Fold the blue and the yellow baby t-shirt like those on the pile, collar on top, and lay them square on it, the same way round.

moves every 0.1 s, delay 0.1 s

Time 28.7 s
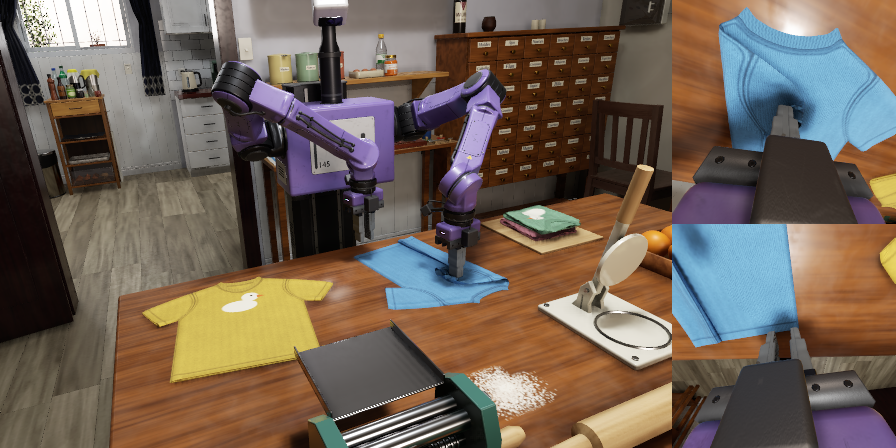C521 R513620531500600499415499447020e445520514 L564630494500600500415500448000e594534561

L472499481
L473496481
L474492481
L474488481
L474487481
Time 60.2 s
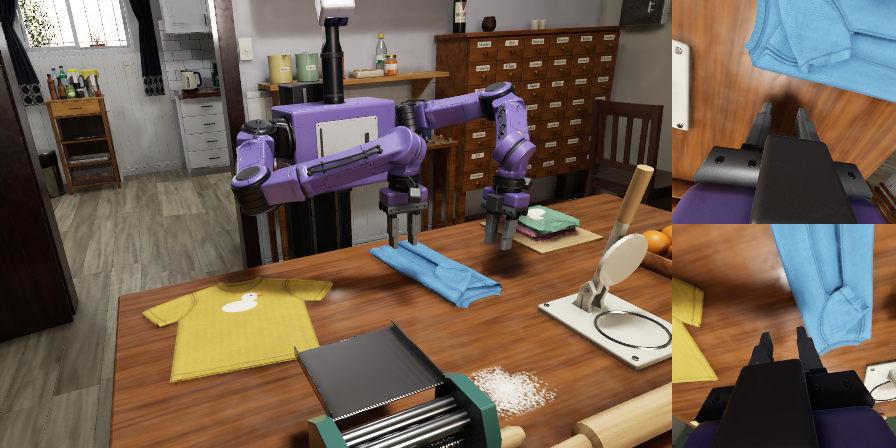C521 R534608491499600500595501531036e453573497 L590615501489599493448500585036e613543585

R495500498 L481499483500505500500 B500500512
R492500497500502500500 L483499485 B500500508
R491500497500502500500 L485500487500504500500 B500500504
R490499496500502500500 L487500490
R491499497500502500500 L490500492499503500500
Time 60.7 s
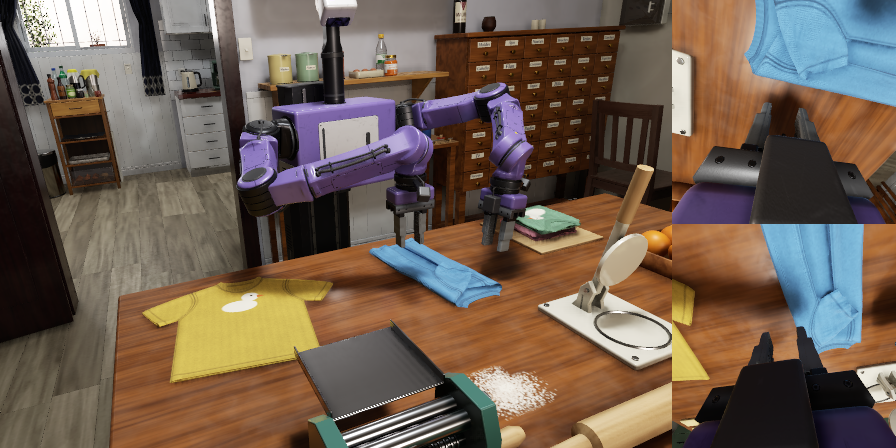C521 R537608492500600500594500534036e456574496 L587615498488599493450500587036e609543583

R493499497 L492500494
R495500498500501500500 L495500496
R497500499
hold
hold
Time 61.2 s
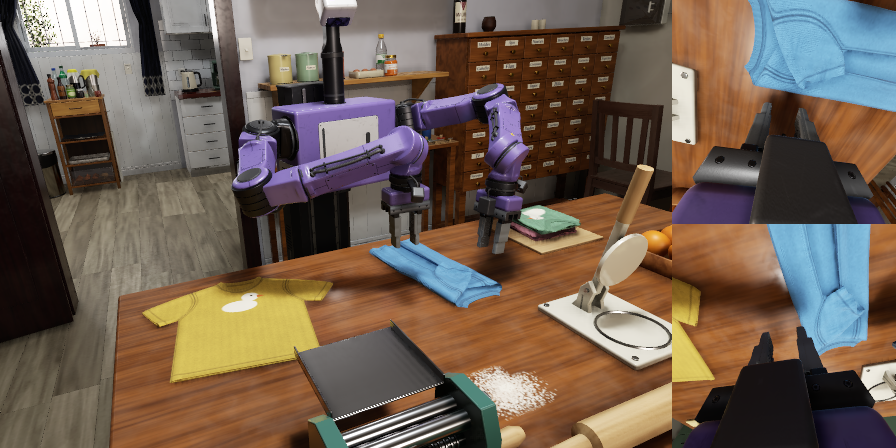C521 R534608491500600500595500532036e453574495 L584615496488599493452501588036e607543581

hold
R501500499500503500504 L500500500500500500504
R501500498501506500500
R503500497501512500500 L500500499
R504500496502516500500 L500500499501500500500
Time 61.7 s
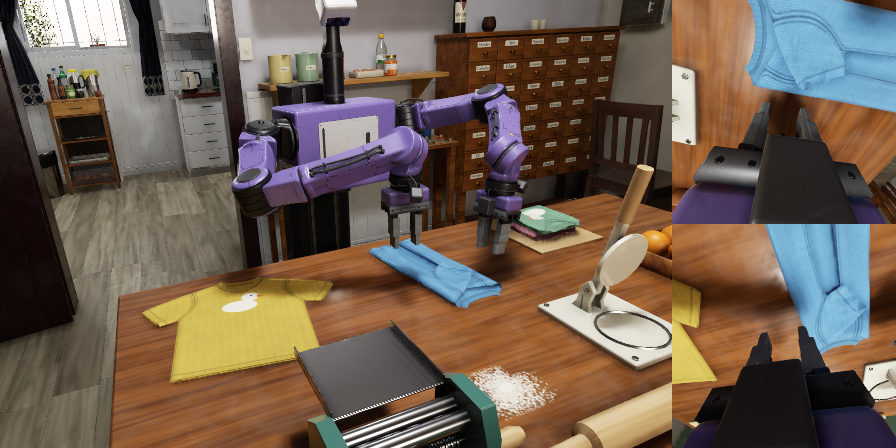C521 R534608491500600500595500530040e453574495 L584615496488599493452501588040e607543580

R505501494502520499500 L500500498
R506502493503523499500 L500501497501500501500
R507503491503524499500 L500501497501500501500
R509504490503525499500 L500502496501500501500
R510505489503525499500 L500502496
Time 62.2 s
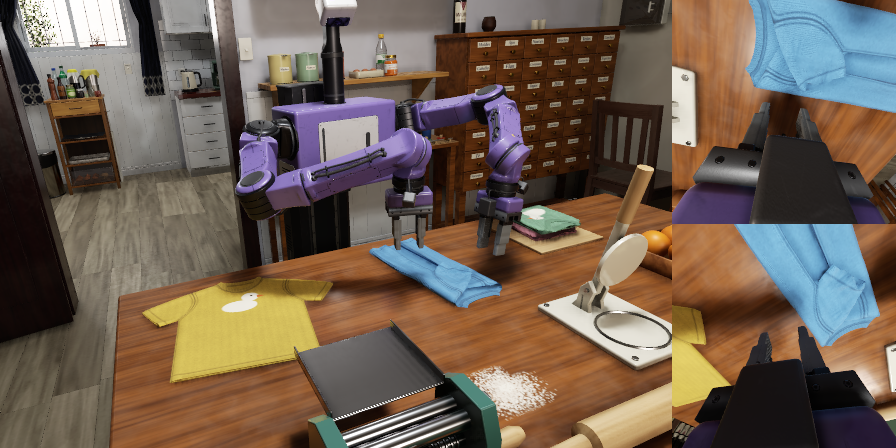C521 R536608488501600503600499502040e455576496 L584616495488599494452499588040e606544579

R511505489503526499500 L499502495501500500500
R511506489503526500500 L498503495502500500500
R512506488503526500500 L498503494
R513507488503525499500 L498504494
R514509487503525499500 L498504494501500501500
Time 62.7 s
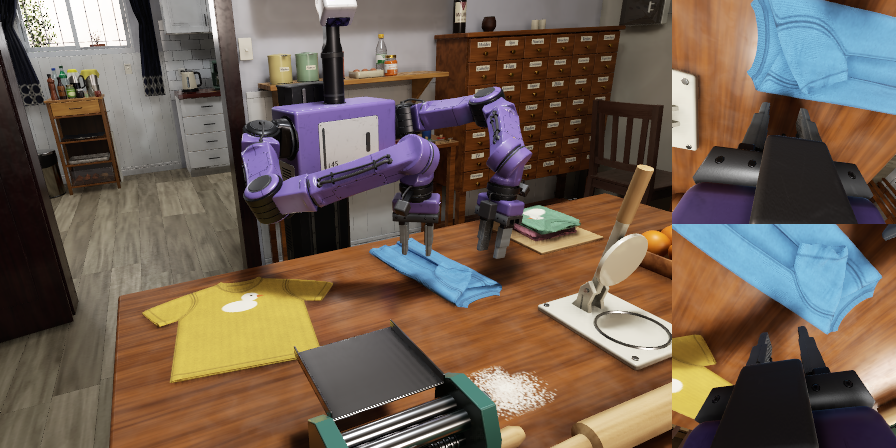C521 R540610484503600507595499469040e459579497 L584617493487599496452498588040e604545577

R515510487503525499500 L497504493
R515510487503526499500 L497504493501500501500
R516511487503526499500 L497505492
R516512486503526499500 L497506492501500500500
R517513486503526500500e520509510 L496507492501500500500
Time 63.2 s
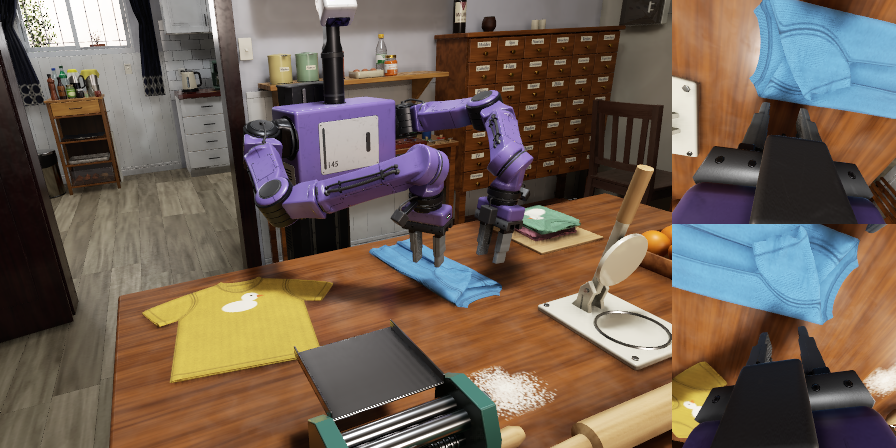C521 R546614479507599509579500439040e465582499 L583618490486599497452496588040e601547574

R518515487502525500500e522509511 L495508492
R521520489502524501500e525508513 L494513491501500500500
R524527492503521502500e527504514 L493518490
R524528495503518502500e527501513 L493520490
R522525497502514502500 L494518491
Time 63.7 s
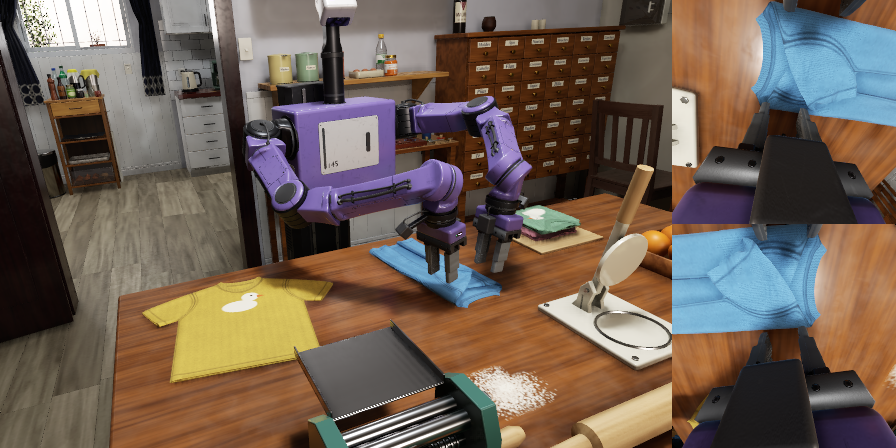C521 R553621474509599511557504418040e473585504 L581623487486599498452495588040e597550570

R515517498501509501500 L496513494
R508509500500505500500
hold
hold
hold
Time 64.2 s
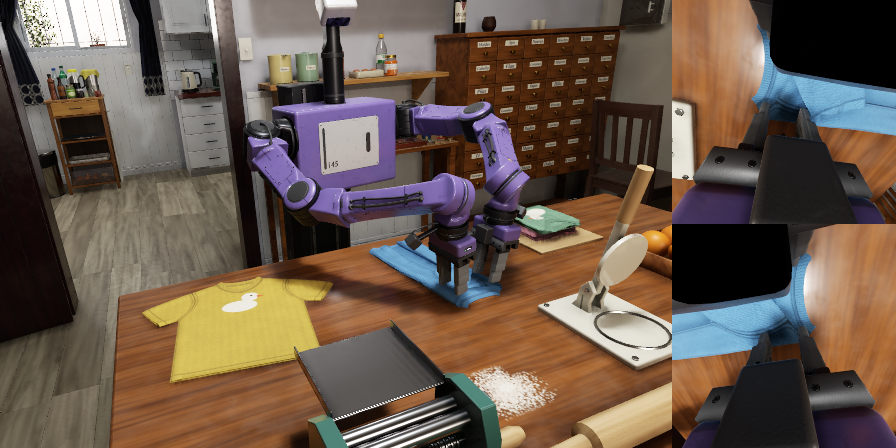C521 R558627474509599511548506412040e480584507 L579627485486599499452495588040e594554567

hold
R500501500499500500500 L500501501499500500500
R500503500 L500503501
R499507500498500499500 L500507502498500499500
R499509500497500498500 L500509502497500499500
R498511500 L500511502
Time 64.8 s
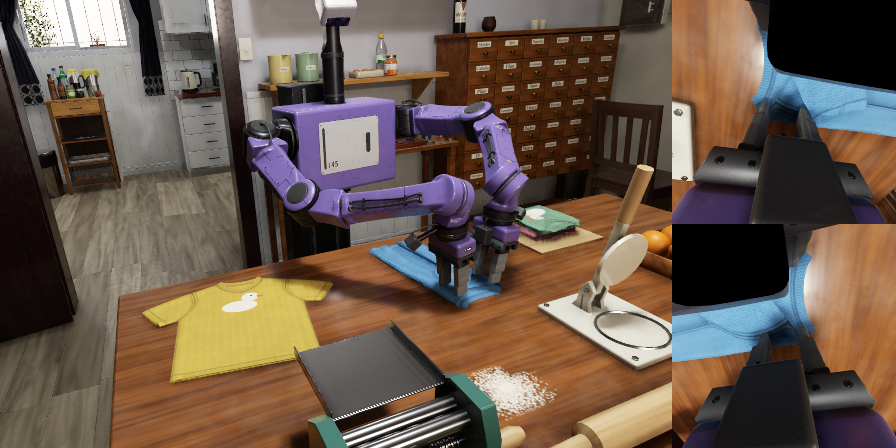C521 R558628474509599510548504412040e479585507 L579628485487599497452496588040e595554568

R499512500 L500511500
R499511500 L500510500
R500509500 L500508500
R500506500 L500505500
hold
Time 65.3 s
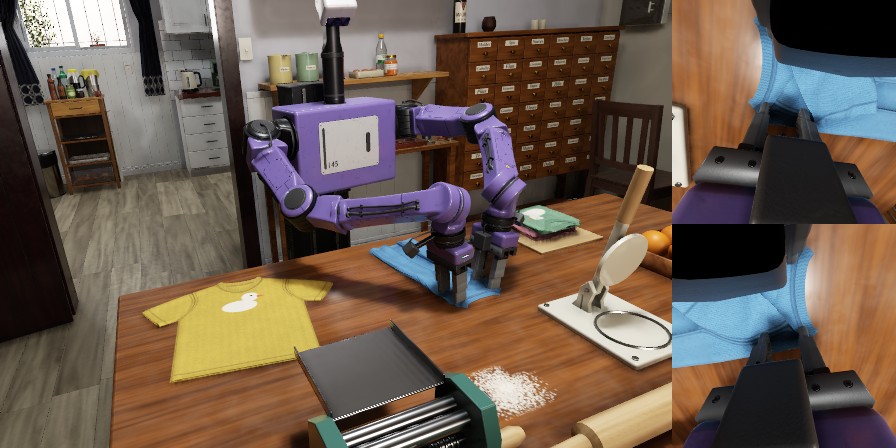C521 R557632474511599508548502412040e478588507 L579632486487599495452498588040e596555569

hold
hold
hold
L500503500
hold
hold
L500503500
L500504500
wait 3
R500502500
R501503500
hold
R501503500
hold
hold
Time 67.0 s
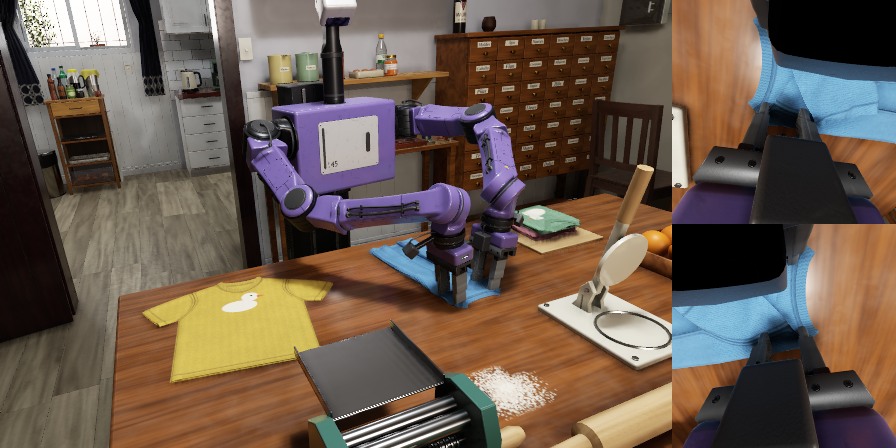C521 R557632474511599508548502412040e478589507 L579632486487599495452499588040e596555568

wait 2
R500503500500500500490 L500503500500500500490
R500503500500500500490 L500504500500500500490
R500504499500500500490 L500504500500500500490
R500503499500500500490 L500503500501500500490
R501503499500500500490 L500503500501500500490
R501503499500500500490 L501504500501500500490
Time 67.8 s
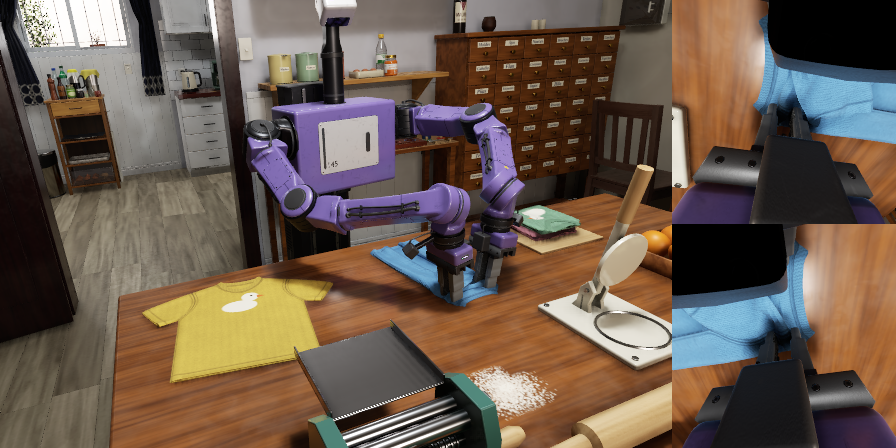C521 R557632474511599507548501412021e478589507 L579632486488599494452499588021e596555568

R501503499500500500491 L501504500500499500490
R501504499500500500494 L501504500500499500494
L501504500500500500494
hold
R500503500
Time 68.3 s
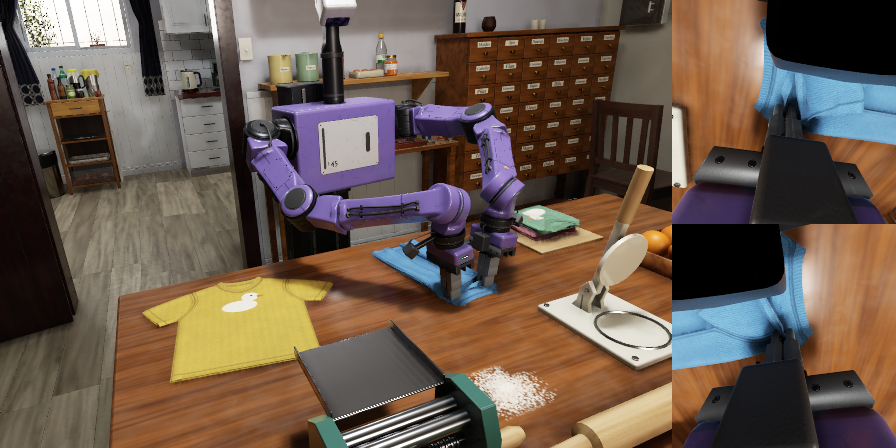C521 R557632474511599507548501412006e478589508 L579632486488599495452499588005e596555568

hold
L501505500501500500490
R501504500
hold
L501504500
hold
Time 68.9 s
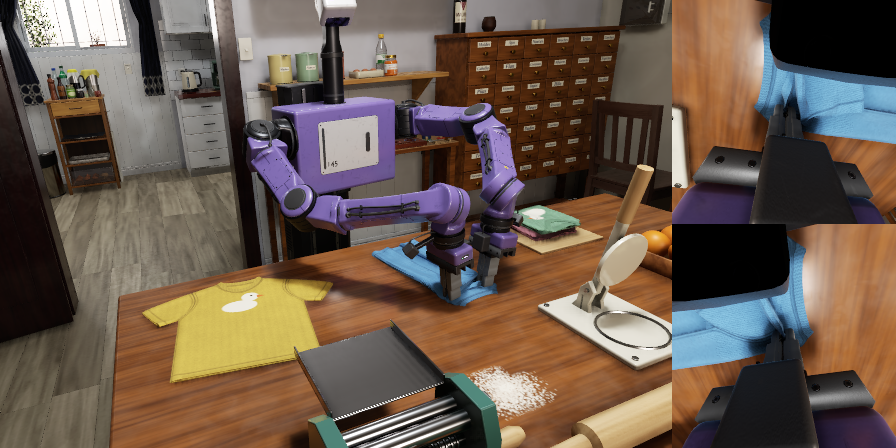C521 R557632474511599507548501412006e478589508 L579632486488599495452498588005e596555568

hold
L500505500
hold
hold
L501504500
hold
L501505500
hold
hold
L501504500
hold
L501505500
hold
hold
hold
L501504500
hold
L501505500
hold
hold
hold
L501504500
hold
L501505500
hold
hold
hold
L501504500
hold
L501505500
hold
hold
hold
L501504500
hold
L501505500
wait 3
R500499501 L500500501500499500500
R499493503 L499495503
R497485506500499499500 L497488506499499500500
R495478509499499499490 L495480509498500499500
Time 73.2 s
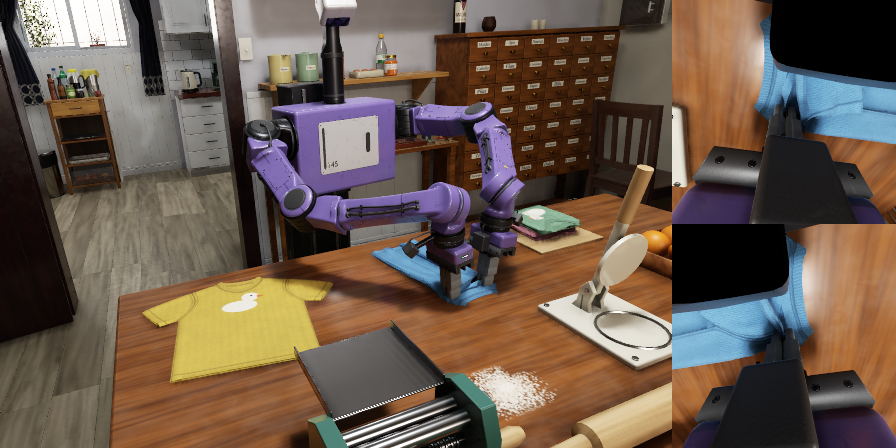C521 R557632474511599507548501412006e477589507 L579632486488599495452498588004e596554568

R491472515498500498500 L492473515497500499500
R488470519497500498500 L489470519496500498500
R486472524496500498500 L486472525496500498500
R484475528495500498500 L484474528496500498500e517472525
R482479531495500497500 L483478531496500497500e516474526
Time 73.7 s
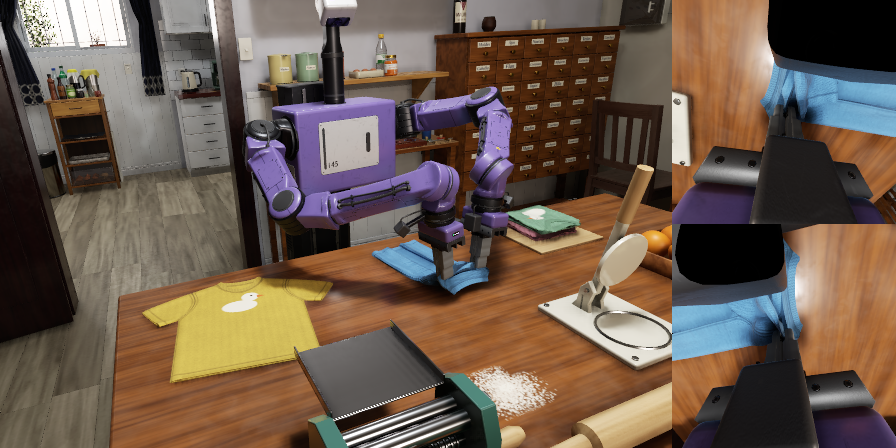C521 R554622480513599504548497412004e471589504 L576622492490599490452504588004e601545574

R481482533495500497500 L481482532495500497500
R480486533495500497500 L480485534495500497500
R480488534495500497500 L479488535494500497500
R479491535495500497500 L479490535494500497500
R479493536495500497500 L479493536495500497500e507481523
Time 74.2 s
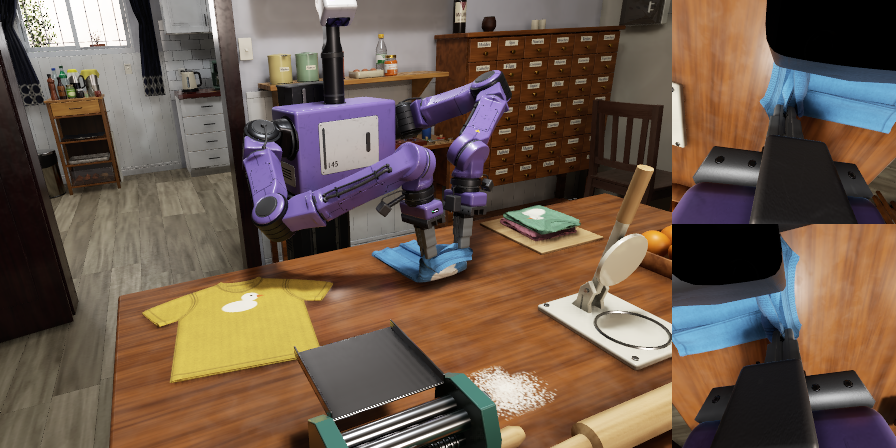C521 R547615492517598496548488413004e461592503 L569616504494598483452512587004e607535584

R478497536494500497500 L479496536495500497500e506484520
R479500536494500497500 L479501536495500497500
R479505535494500497500 L480505535494500497500
R479509535494500497500 L479509535494500497500
R479513534495500497500 L480512534494500497500e499490509
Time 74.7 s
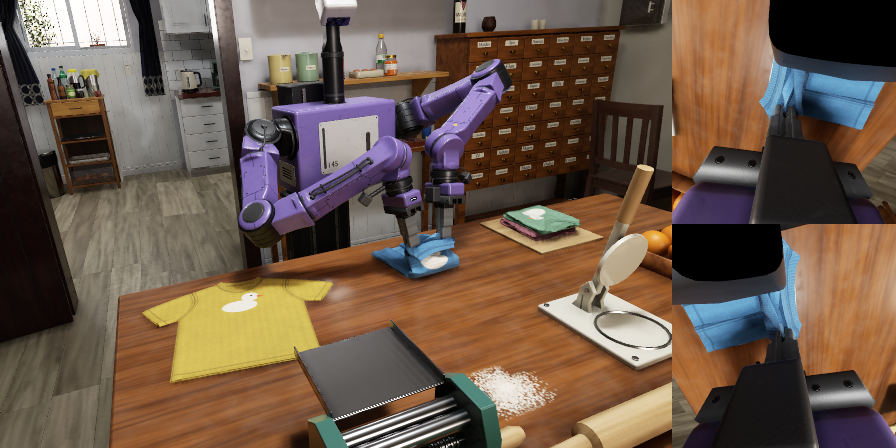C521 R540614505521597489547480414004e453595504 L562615517497597476452520586004e609528592

R480515534495499497500 L480515534495500497500e498492505
R481517532495500497500 L481517533495500497500e497495501
R482519531494500497500 L482519531495500497500e496496497
R484520529495500497500 L483520529495500497500e495498494
R485520526495500497500 L485520526495500497500e495501491
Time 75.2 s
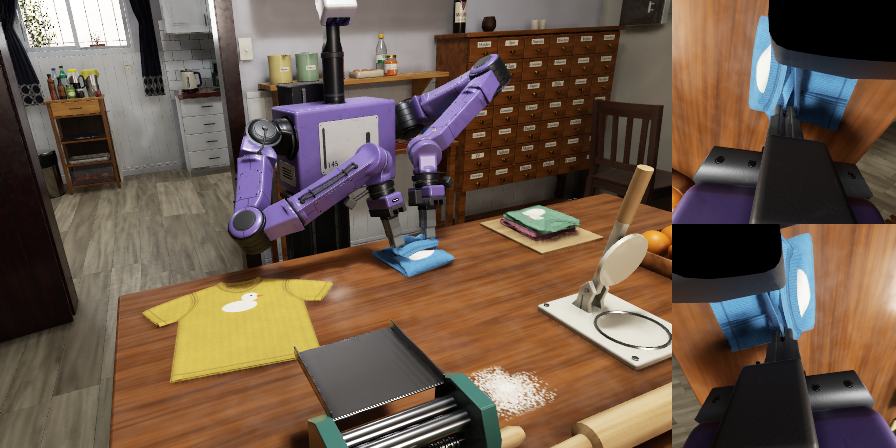C521 R533621518525595481546471416004e445601507 L554621530502595468453529584004e608525594

R488518521 L487518521
R491515516497500499500e490512509 L491515516497500498500
R494510510e494509507 L494510510
Re497506504
hold
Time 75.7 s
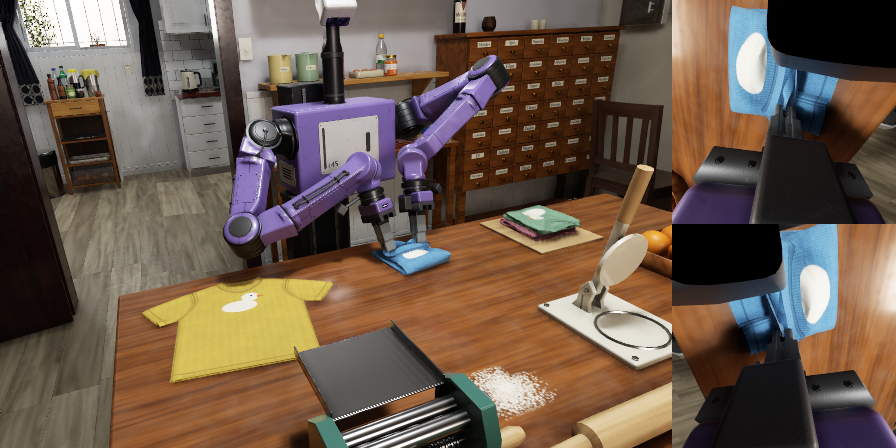C521 R529626525527593477545467417004e441605510 L550627537504593464454534582004e607526591

R500501501
hold
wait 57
R498501502500500499520 L499500503500501500519
R496501505500500500500 L497500506501501500500
R494501510502500501500 L495500511503501501500
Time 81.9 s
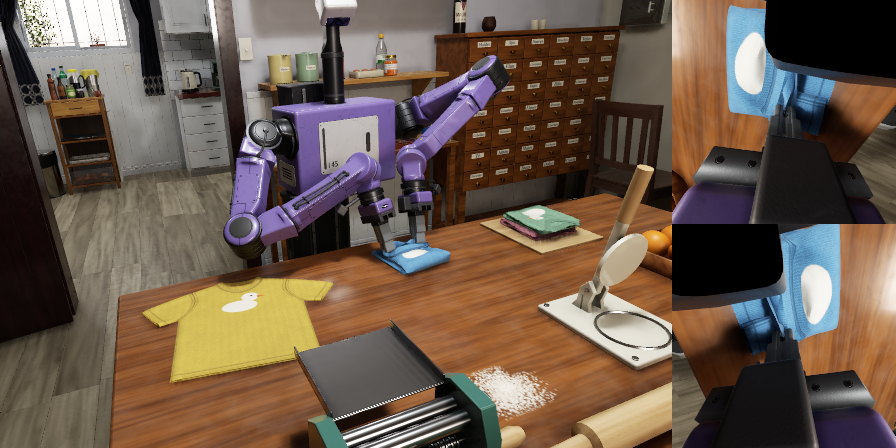C521 R529627526527593477545467417004e441606511 L550627538504593464454534582007e607526590

R492500514504500502500 L492499514505500502500
R490498517508500504500 L490498517508500504500
R490496518511500506500 L490496518511500506500
R491491516513500508500 L491492516513500507500
R493487513514500508500 L493487513515500508500
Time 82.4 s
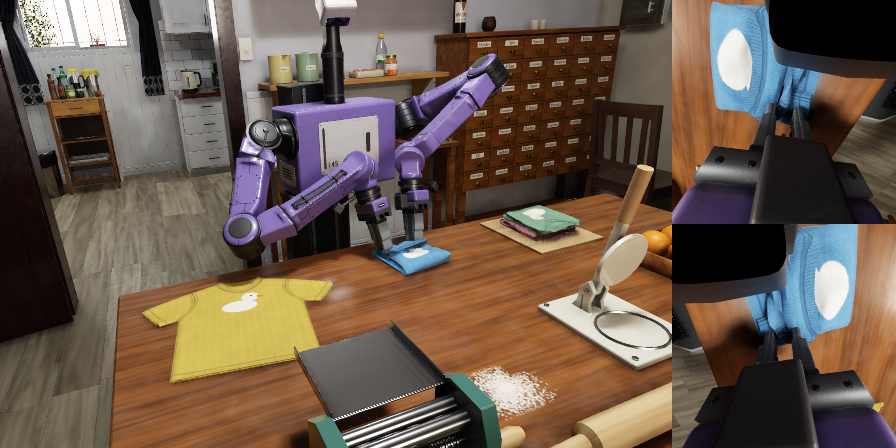C521 R526627531525595483546473415024e440606511 L548627543501596470454527585023e606525591

R496483507514500508500 L496483507514500508500
R499482502512500507500e512488490 L498481501512500508500
R503481496510500506500e512484487 L501482495510500507500
R505483491508500505500e511483488 L504483491508500505500
R506485489507500504500e509485490 L506486489506500504500
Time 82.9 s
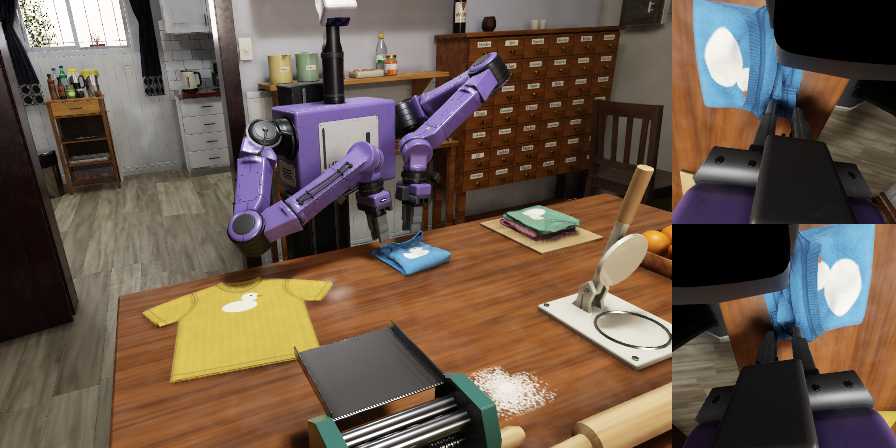C521 R524622534516599498548491413024e445603508 L546622546493599486452509587023e609524595

R506488489e506487492 L506489490505500503500
Re504491494 L504493493
hold
R501498498501500500500 L501498498
hold
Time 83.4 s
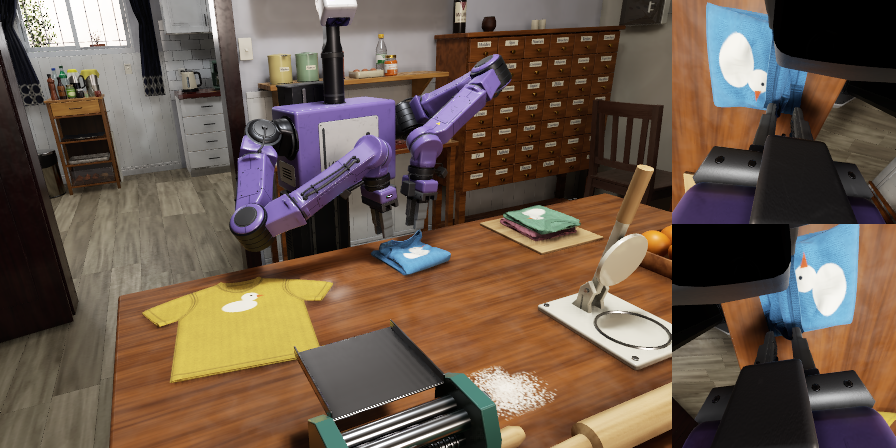C521 R526617530512599505548499412024e447598505 L548617542488599493452500588023e610525596

hold
hold
R502500497 L502500497
R504501494 L505500494
R507501489 L508500489
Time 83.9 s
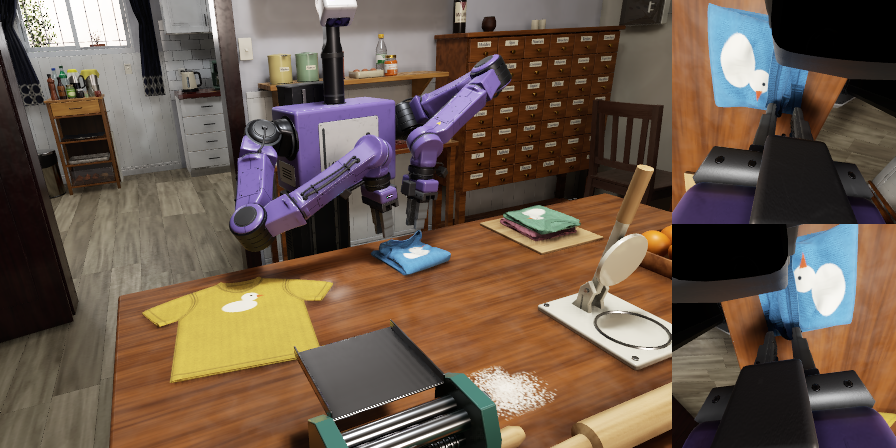C521 R526617530512599506548500412024e447598505 L548617542488599494452500588023e610525596

R509501484500500501500 L510501485
R511501481 L512501481
R512502479 L512502480e501508493
R512505479 L513505479500500499500e501510491
R512508480 L512508479
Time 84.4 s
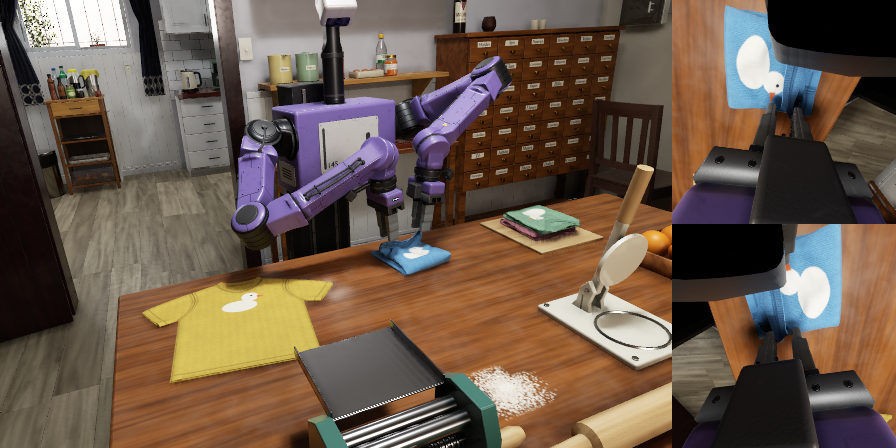C521 R530617524511599506548500412024e449597504 L551617536488599494452500588023e610527595

R510513483 L511513483
R507517488 L507517487
R501518498 L501518498
R496517507 L496517507
R491512515 L491512516
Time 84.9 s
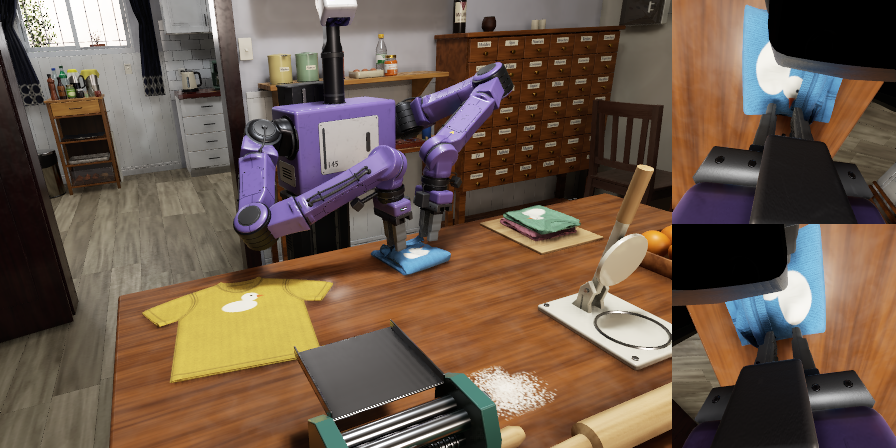C521 R533621518511599507548500412024e449598505 L555621530489599494452500588023e610531591

R488509520 L488508521
R487505523 L487505523
R486504524 L486504524e501498504
R486504524 L487503524
R486504524 L486504524
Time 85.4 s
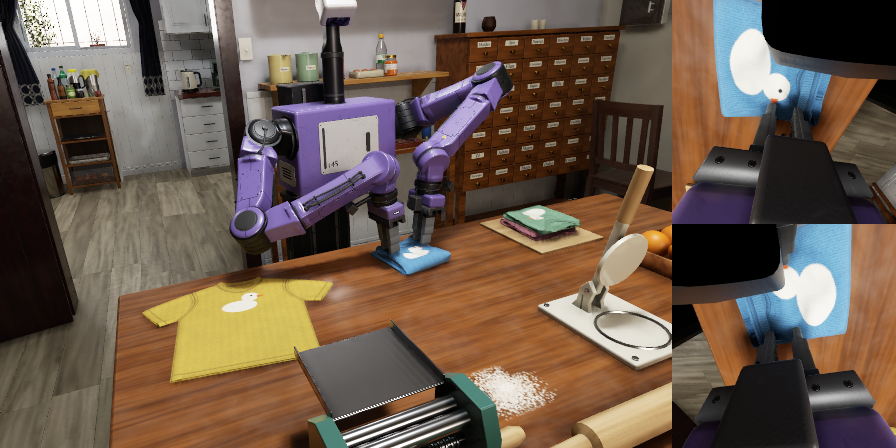C521 R529625525511599506548500412024e446601507 L551625537489599494452501588023e610530592

R486504524 L487504524
R487504524 L486504524
R486503524501500501500 L486503524501500501500
R486503525 L486502524502500501500
R486502524502500501500 L486502524
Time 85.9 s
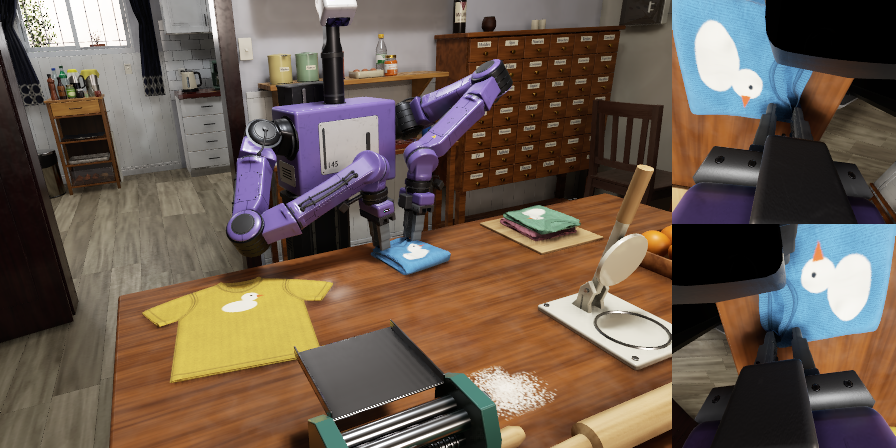C521 R524627534511599506548500412024e443603509 L546627546489599494452501588023e609528593

R486500524503500502500 L487501524503500502500e500499501
R488496521504500502500 L488496521503500502500e502499504
R489491518504500502500 L490490518504500502500
R493484513503500502500 L493484513503500502500
R496480507 L496480507
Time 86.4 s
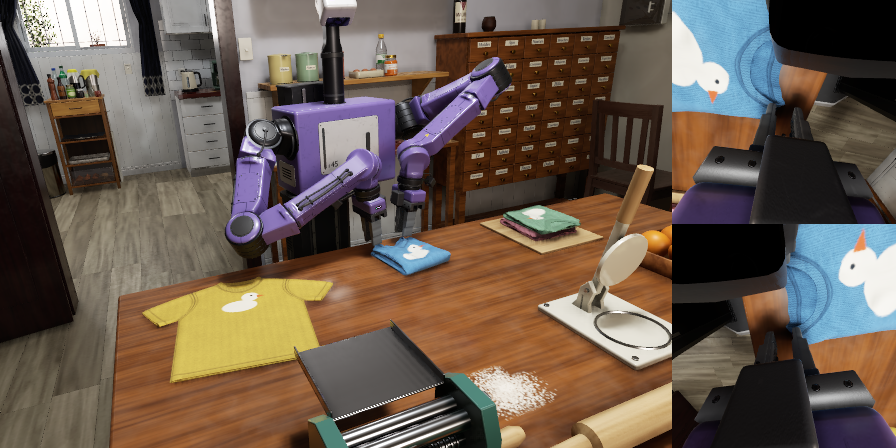C521 R519626543509599510548504412024e442605510 L541626555487599497452497588023e609527593

R500477501 L499478501
R503477495500500500500e509483488 L502478496500501500500
R506479490499500499500e508482488 L506479490
R508481487 L508481487499500499500
R508485486498500499500 L508485486499500499500
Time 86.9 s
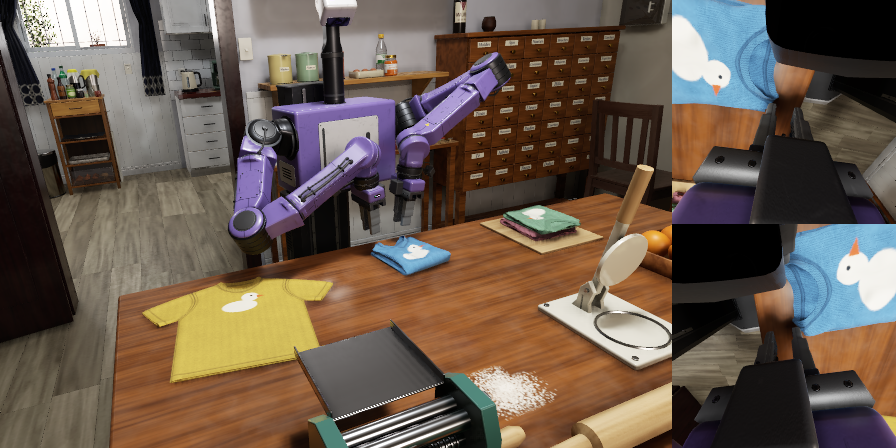C521 R519619543509599511548505412024e445600506 L541618555486599498453495588023e610524598

R507489487 L507489487
R505493491 L505493490
hold
hold
hold
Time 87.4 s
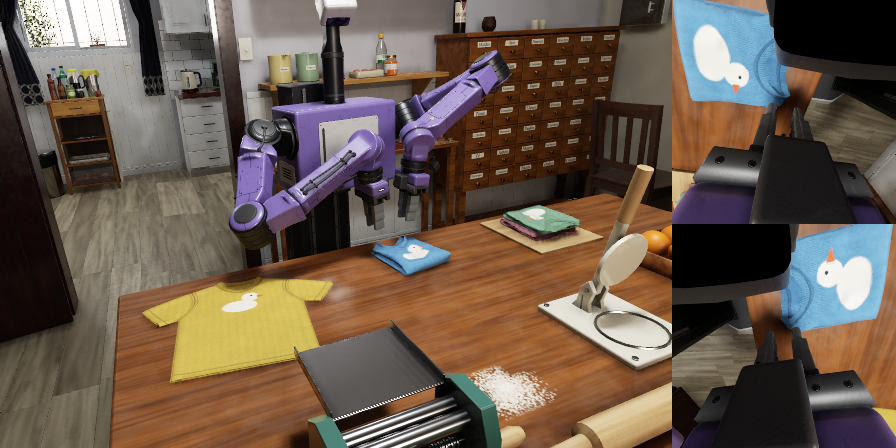C521 R522614539509599509548504412024e447596504 L544614551487599497453496588023e610523599

hold
R498499497 L501499499499503499540
R495499494500501500500e492495497 L502499496499506498540
R491497490499502500500e486491495 L503498493499512497540
R488496487e482489494 L503498490500516497538
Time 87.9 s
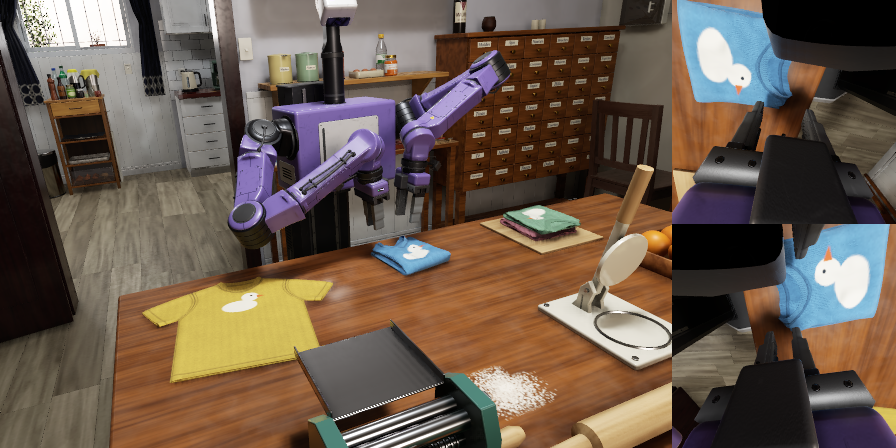C521 R521614538509599509548503412024e447596504 L544614550488599497454497589056e610523599

R485495483499503500500 L504498488500520496500
R484495480499503500500 L504498486500523495500e498508487
R483495478499504501500e475488496 L504498486500525494500
R483495477499504501500e474485496 L503498486499526494500
R483494477498504501500e474484496 L503499486499526494500
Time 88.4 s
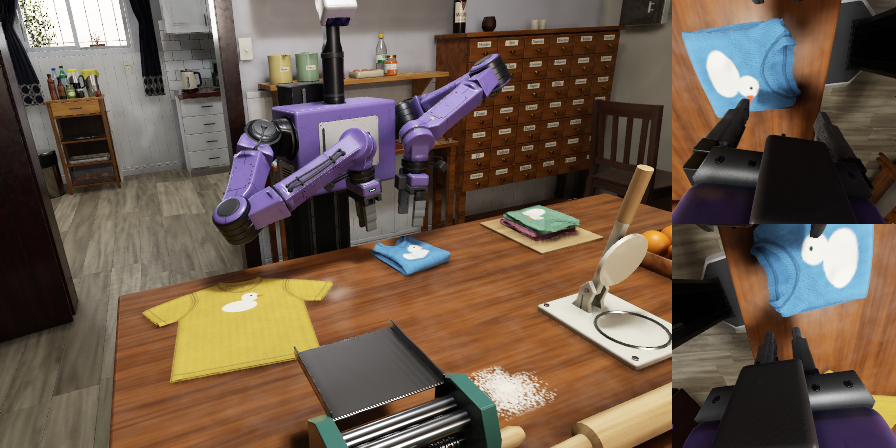C521 R516613532510599507544502410024e439592502 L545613546493600499478499598094e609525595

R484494477e475486498 L502499486499526495500
R484494477499504500500e475485499 L501499486499526496500
R485493476499504500500e475483499 L499500487500526497500
R486493475500504500500 L499501487500526498500
R486493475500504500500 L497501487500526499500
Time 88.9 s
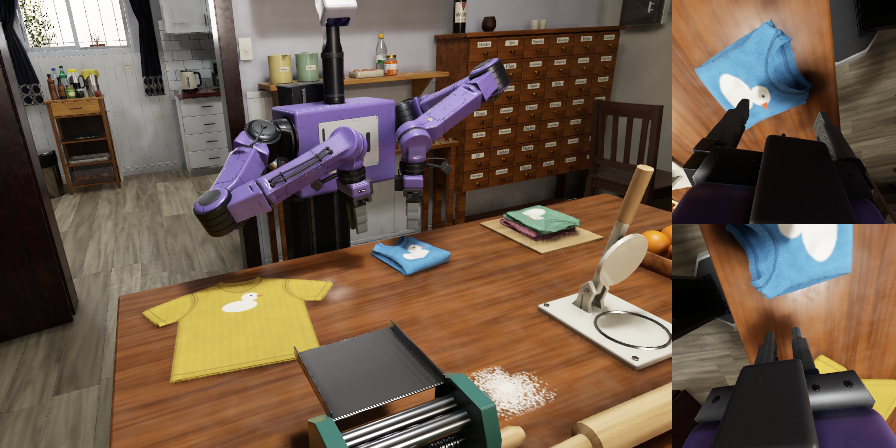C521 R510610524509599505540501408024e429587501 L546613541499600500512501599094e607527590

R487493475500504501500e479485501 L496501486500526500500
R488492475500504501500e480482500 L495501486499526500500
R488492474500504501500 L494502486499526500500
R489493474500504500500 L494503487499526500500
R489493473500504500500 L494504487500526500500
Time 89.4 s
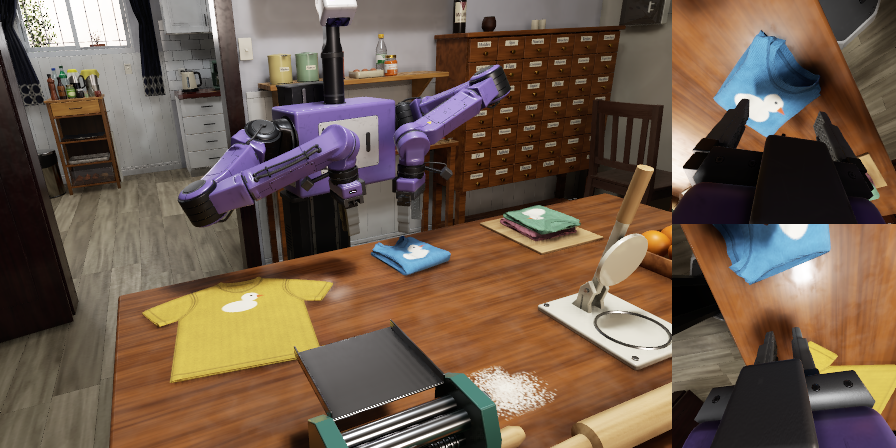C521 R504607513509599505535502406024e421581502 L544613535500600500548500588094e606531586

R489494472501504500500e485488503 L494504488500526500500
R489496471501505500500e485485503 L495505488500526500500
R490497470501505500500 L496506489500526500500
R490498471500506500500 L497511490500525500500e501519491
R491499471500507500500 L498516492500523500500
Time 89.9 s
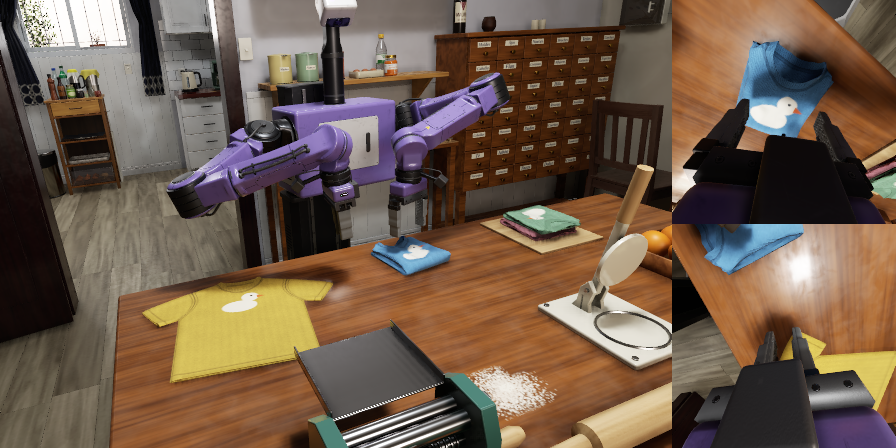C521 R500606503509599506529503404024e415576503 L542615531500600500575500567094e605536582

R493500475500506501500 L499519494500519500500
R495500479500505501500 L499518496500515500500
R497500487 L500513497
R498500493500502500500
L500502500499502500500
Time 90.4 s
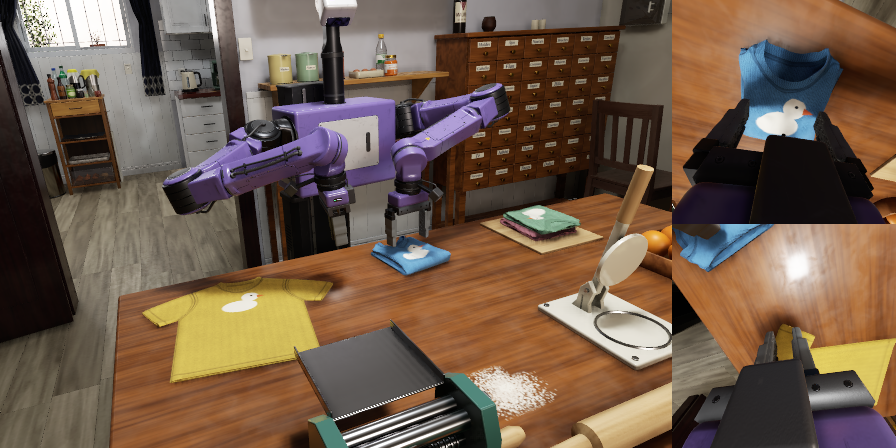C521 R497605494509599505523503403024e413574504 L542621528500600500587500549094e605543579

hold
hold
L500500500
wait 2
L500501500
L500502500
L500504500
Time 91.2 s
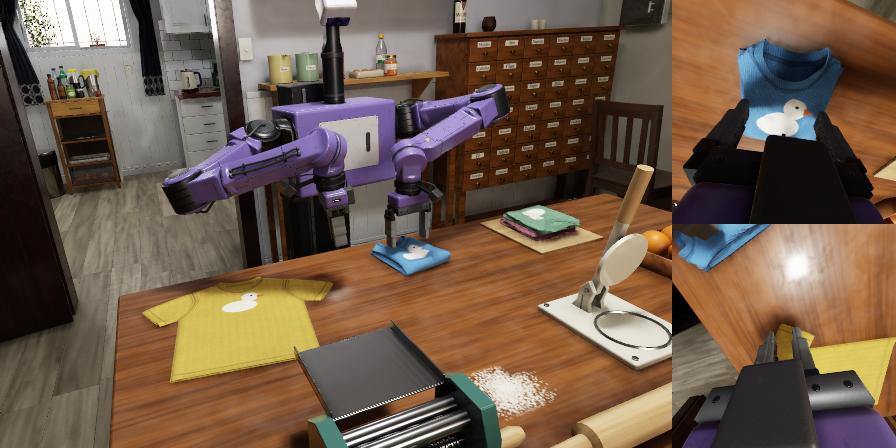C521 R497605494509599505522503403024e412574504 L542622528500600500588500548094e605543579

L500506500
L500507500
L501508500
L501508500
L501509500
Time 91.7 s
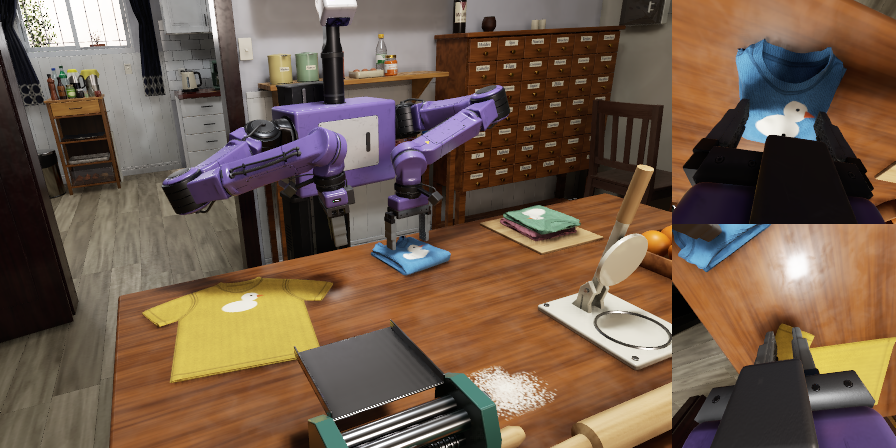C521 R497605494509599505522503402024e412574504 L542624528500600500588500548094e605544578

L500509500
L500508500
L500508500
L500508500501500500500
L500508500e501507499
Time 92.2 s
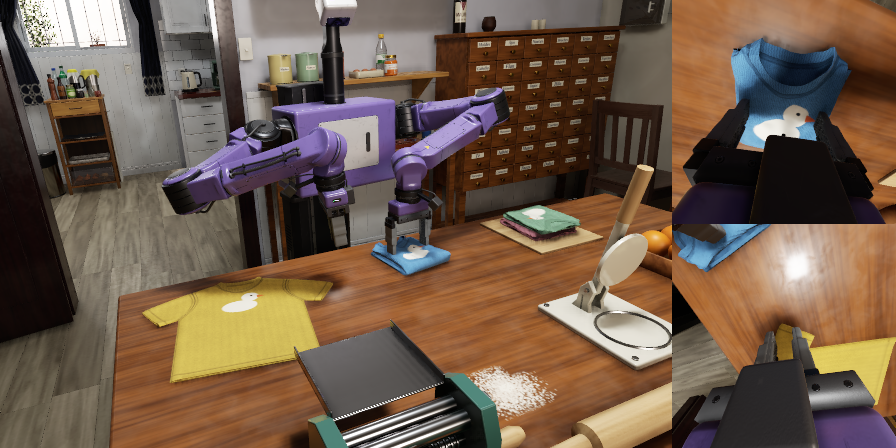C521 R497605494509599505522503403024e412574504 L542627528500600500588500548094e605546577

L500508500e501508499
L500508500
L500507500
L500506500
L500505500
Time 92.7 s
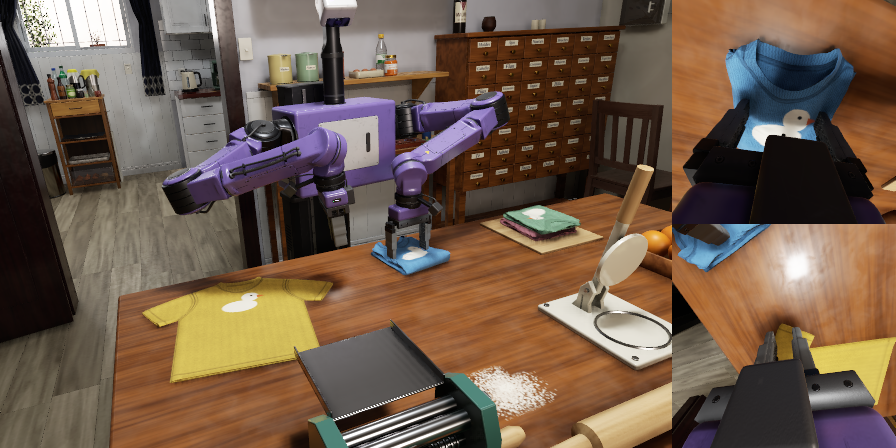C521 R497605494509599505522503402024e412574504 L542630528500600501588500548094e605548577

hold
hold
L500500500
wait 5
L501500501500498500500
L501500501500496500500
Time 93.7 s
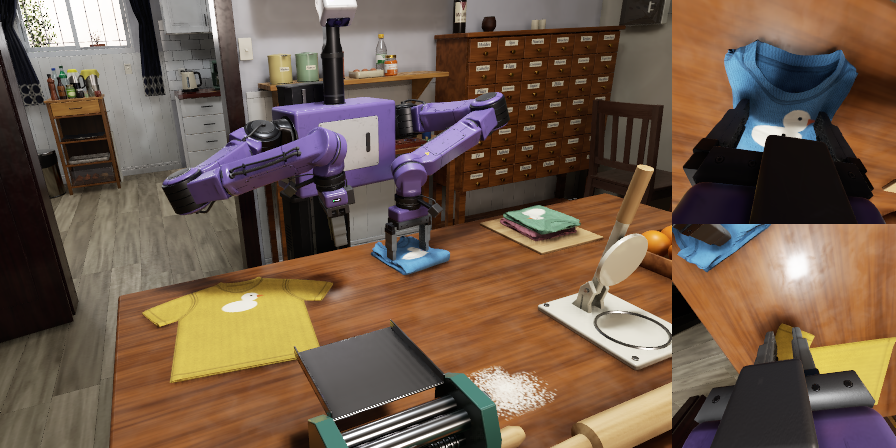C521 R497605494509599505522503403024e412574504 L542631528500600500588500548094e604548577

L501500501500492500500
L500501500500489500500
L500501500500487500500
L500501500500486500500
L500501500500486500500
